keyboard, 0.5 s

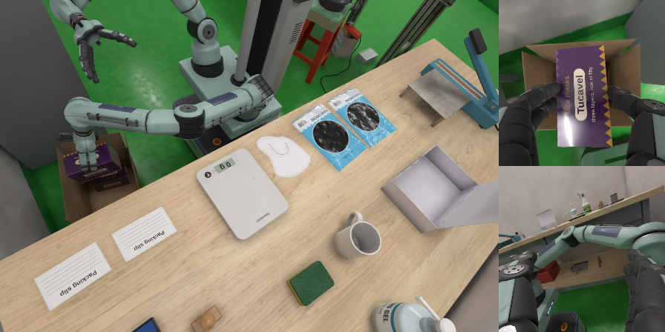R -355 732 764, 69 7 -72, -68 40 -61, 152, tips 0 -92 177, 15 90 178, -15 90 178. L -483 1062 543, -22 97 -10, -39 0 92, 84, tips 0 55 177, 15 -47 178, -15 -55 178. Camera 1576, 16 87 46, 98 -18 0

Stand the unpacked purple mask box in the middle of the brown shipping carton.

R> f1 L> f3 x15
